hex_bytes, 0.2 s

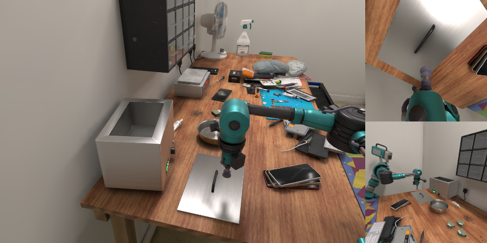R 121 480 526, -2 100 2, 81 0 58, 40. Camera 554, 0 50 86, 100 0 0

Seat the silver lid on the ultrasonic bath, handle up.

7C182984D8077E880D000
